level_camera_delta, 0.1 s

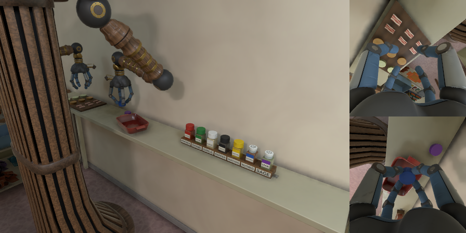R -346 517 1489, -1 100 2, 94 0 35, 40, tips 0 -30 178, 28 0 178, 0 30 178, -32 0 178. L -716 497 1799, 1 100 0, 76 0 -64, 75, tips 0 47 179, 47 0 179, 0 -47 179, -47 0 179. Base. Camera 1531, 0 39 92, 100 -1 0

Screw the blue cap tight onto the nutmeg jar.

R544498468498478499485t500512494i479500490m500481491r519500491 L500500500500500500500t500500500i500500500m500500500r500500500 B500500500
